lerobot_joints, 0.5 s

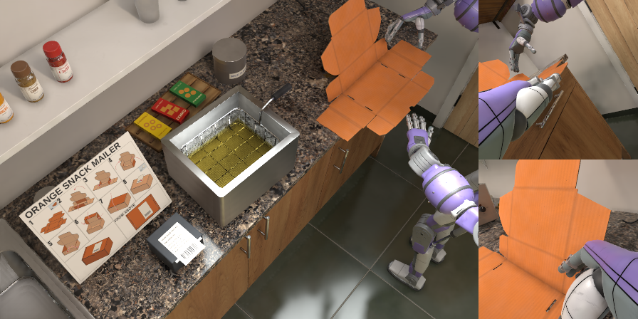R joints 40 30 -12 82 75 -78 2, 497 -158 1012, -26 58 -77, 93 38 -3, 96, tips 15 -12 123, 21 103 125, 4 106 125, -13 107 121. L joints -25 37 -5 126 72 -40 -56, 241 127 890, 20 -30 -93, -51 78 -37, 30, tips 56 -104 74, 27 -144 96, 4 -153 102, -17 -145 98. Torso joints 535. Base. Camera 24 1225 2234, 38 -40 -83, -73 -68 -1
{"right_j1.pos": 39.7, "right_j2.pos": 29.5, "right_j3.pos": -12.4, "right_j4.pos": 82.3, "right_j5.pos": 74.5, "right_j6.pos": -77.9, "right_j7.pos": 1.7, "right_grip.pos": 100, "right_thumb_x.pos": 14.8, "right_thumb_y.pos": -11.7, "right_thumb_z.pos": 122.8, "right_index_x.pos": 21.0, "right_index_y.pos": 103.4, "right_index_z.pos": 125.0, "right_middle_x.pos": 4.2, "right_middle_y.pos": 106.3, "right_middle_z.pos": 125.4, "right_ring_x.pos": -12.6, "right_ring_y.pos": 106.7, "right_ring_z.pos": 121.4, "left_j1.pos": -25.1, "left_j2.pos": 37.4, "left_j3.pos": -4.7, "left_j4.pos": 126.0, "left_j5.pos": 72.3, "left_j6.pos": -40.1, "left_j7.pos": -55.6, "left_grip.pos": 31, "left_thumb_x.pos": 55.6, "left_thumb_y.pos": -103.5, "left_thumb_z.pos": 74.5, "left_index_x.pos": 26.9, "left_index_y.pos": -143.5, "left_index_z.pos": 96.2, "left_middle_x.pos": 4.0, "left_middle_y.pos": -153.5, "left_middle_z.pos": 102.1, "left_ring_x.pos": -17.3, "left_ring_y.pos": -145.2, "left_ring_z.pos": 97.7, "t1.pos": 535.3, "forward.pos": 0.0, "left.pos": 0.0, "turn_left.pos": 0.0}

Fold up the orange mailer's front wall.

{"right_j1.pos": 38.9, "right_j2.pos": 31.2, "right_j3.pos": -17.9, "right_j4.pos": 91.3, "right_j5.pos": 69.3, "right_j6.pos": -75.5, "right_j7.pos": -14.5, "right_grip.pos": 100, "right_thumb_x.pos": 14.8, "right_thumb_y.pos": -11.8, "right_thumb_z.pos": 122.8, "right_index_x.pos": 21.0, "right_index_y.pos": 105.6, "right_index_z.pos": 124.5, "right_middle_x.pos": 4.3, "right_middle_y.pos": 106.6, "right_middle_z.pos": 125.4, "right_ring_x.pos": -12.6, "right_ring_y.pos": 106.9, "right_ring_z.pos": 121.3, "left_j1.pos": -25.2, "left_j2.pos": 36.8, "left_j3.pos": -6.3, "left_j4.pos": 124.3, "left_j5.pos": 73.8, "left_j6.pos": -38.9, "left_j7.pos": -58.7, "left_grip.pos": 31, "left_thumb_x.pos": 56.0, "left_thumb_y.pos": -103.4, "left_thumb_z.pos": 74.5, "left_index_x.pos": 26.8, "left_index_y.pos": -143.5, "left_index_z.pos": 96.2, "left_middle_x.pos": 3.9, "left_middle_y.pos": -152.9, "left_middle_z.pos": 102.4, "left_ring_x.pos": -17.3, "left_ring_y.pos": -145.3, "left_ring_z.pos": 97.9, "t1.pos": 535.3, "forward.pos": 0.1, "left.pos": 0.0, "turn_left.pos": 0.0}
